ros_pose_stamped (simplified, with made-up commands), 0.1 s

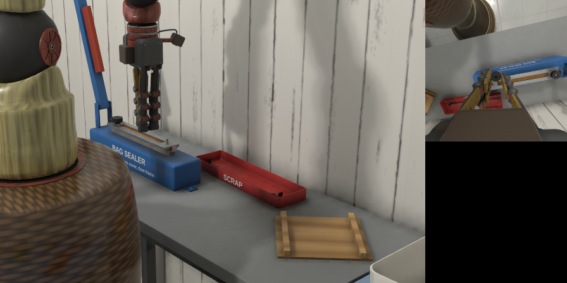R 371 252 142, -1 0 -100, 3 100 0, 24. Camera -273 -989 576, 52 79 -33, 84 -55 0
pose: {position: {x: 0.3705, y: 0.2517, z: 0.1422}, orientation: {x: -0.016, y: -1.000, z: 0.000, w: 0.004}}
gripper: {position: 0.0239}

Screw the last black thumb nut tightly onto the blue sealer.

pose: {position: {x: 0.3944, y: 0.2451, z: 0.1420}, orientation: {x: 0.069, y: -0.998, z: 0.003, w: 0.001}}
gripper: {position: 0.0193}
